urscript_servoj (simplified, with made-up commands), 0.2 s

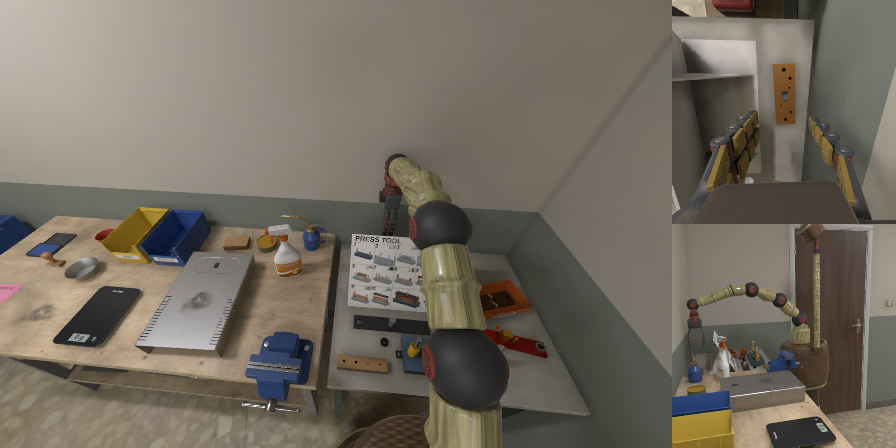R joints -1 46 12 50 0 72 -90, 815 16 1054, -1 -1 -100, 100 2 -1, 71. Torso joints 255. Base. Camera 65 196 1752, 73 3 -68, 5 -100 0
servoj([-0.0216, 0.8017, 0.2089, 0.8731, -0.0073, 1.2574, -1.5682])
rq_move(117)
set_torso([0.255])
set_base([0.000, 0.000, 0.0000])

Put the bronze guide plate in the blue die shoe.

servoj([-0.0242, 0.8329, 0.2508, 0.8901, -0.0029, 1.1595, -1.5682])
set_base([0.000, 0.000, 0.0001])
